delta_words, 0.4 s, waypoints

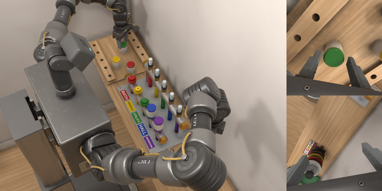R 206 1035 564, 0 100 0, 34 0 94, 110. L -126 1353 1339, 0 100 0, -53 0 -85, 53. Base. Camera 1422, -1 81 59, 100 1 0

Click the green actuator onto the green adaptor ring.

R right 0 L down 19 tipaway 0 B500500500
